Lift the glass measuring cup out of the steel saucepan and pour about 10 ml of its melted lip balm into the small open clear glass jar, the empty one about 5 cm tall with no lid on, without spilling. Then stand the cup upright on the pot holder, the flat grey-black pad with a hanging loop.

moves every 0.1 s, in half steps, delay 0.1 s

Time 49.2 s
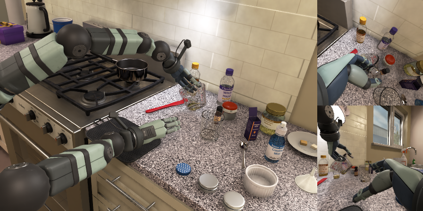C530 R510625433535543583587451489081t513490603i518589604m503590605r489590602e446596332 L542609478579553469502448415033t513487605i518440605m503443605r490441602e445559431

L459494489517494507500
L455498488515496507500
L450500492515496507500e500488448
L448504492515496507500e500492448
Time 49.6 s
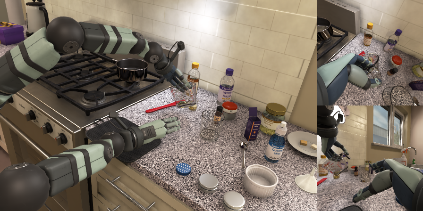C530 R510625433535543583587451489081t513490603i518589604m503590605r489590602e446596332 L533609476577561479508459409033t513487605i518441605m503443605r490441602e443552420

L450504492515496507500
L456502495513496507500
L464502493510498505500
L474502496506498504500
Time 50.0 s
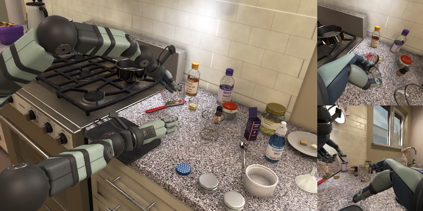C530 R510625433535543583587451489081t513490603i518589604m503590605r489590602e446596332 L524611475574566487512468406033t513487605i518441605m503443605r490441602e442549409

L484500497504498502500
hold
hold
hold
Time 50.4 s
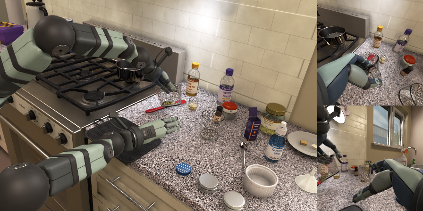C530 R510625433535543583587451489081t513490603i518589604m503590605r489590602e446596332 L521611475573567490514471405033t513487605i518441605m503443605r490441602e441549406

L496496498
hold
hold
L498496500
